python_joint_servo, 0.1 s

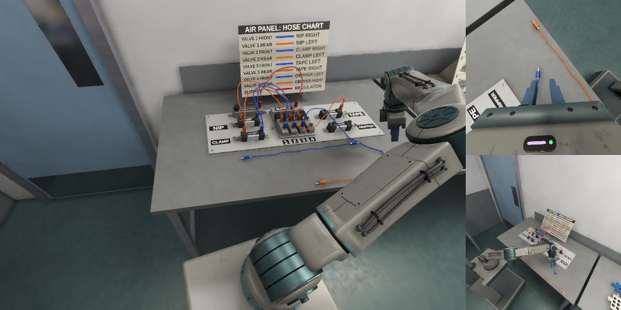R joints 82 56 51 68 -69 79 -76, 342 -608 116, -29 -33 -90, -76 65 1, 25. Torso joints 499. Base. Camera -3 127 656, 61 -19 -77, -30 -96 0
arm.servo_j([1.433, 0.985, 0.886, 1.191, -1.202, 1.371, -1.334])
arm.gripper.move(0.025)
torso.move(0.499)
base.move(0.000, 0.000, 0.000)

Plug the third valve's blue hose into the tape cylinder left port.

arm.servo_j([1.355, 1.026, 0.789, 1.163, -1.299, 1.368, -1.238])
arm.gripper.move(0.023)
